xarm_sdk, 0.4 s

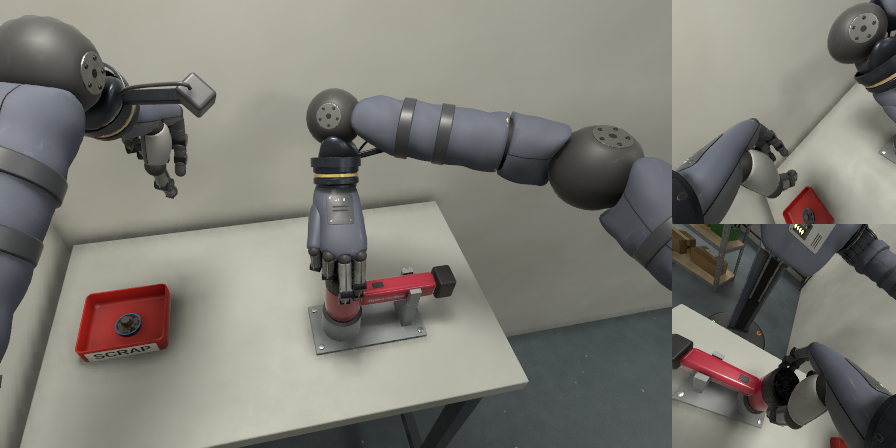R 540 -66 152, -1 0 -100, -88 48 1, 54, tips 15 12 125, 24 80 125, 6 82 126, -10 40 66, -22 39 59. L 692 100 299, 0 0 -100, -80 60 0, 12, tips 15 -27 124, 15 -66 125, 7 -44 75, -10 -40 66, -21 -39 59. Base. Camera 248 171 658, 55 -40 -73, -56 -83 4
right.set_servo_cartesian([539.9, -65.5, 151.6, 179.6, -0.1, -118.8])
right.set_gripper_position(480)
right.move_thumb(14.7, 11.8, 124.6)
right.move_index(24.1, 80.4, 125.4)
right.move_middle(6.4, 81.6, 125.6)
right.move_ring(-9.9, 39.9, 66.0)
right.move_little(-21.6, 39.5, 59.2)
left.set_servo_cartesian([691.5, 99.9, 298.7, -180.0, -0.1, -126.9])
left.set_gripper_position(109)
left.move_thumb(15.4, -27.4, 124.2)
left.move_index(15.4, -65.8, 125.0)
left.move_middle(6.5, -43.6, 74.6)
left.move_ring(-9.8, -40.0, 65.6)
left.move_little(-21.3, -38.5, 59.2)
base.move(0.0, 0.0, 0.0)

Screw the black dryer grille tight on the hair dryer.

right.set_servo_cartesian([539.8, -65.5, 151.0, 179.8, -0.3, -154.7])
right.set_gripper_position(307)
right.move_thumb(19.7, 59.5, 108.5)
right.move_index(21.5, 56.8, 120.3)
right.move_middle(5.5, 56.6, 118.0)
right.move_ring(-9.9, 39.9, 63.0)
right.move_little(-20.6, 39.5, 56.2)
left.set_servo_cartesian([691.6, 99.9, 298.7, -180.0, -0.1, -126.9])
left.set_gripper_position(110)
left.move_thumb(15.8, -28.0, 124.2)
left.move_index(15.9, -65.4, 125.0)
left.move_middle(6.1, -43.5, 73.9)
left.move_ring(-9.9, -40.1, 65.7)
left.move_little(-20.9, -38.5, 59.0)
base.move(0.1, 0.0, 0.0)
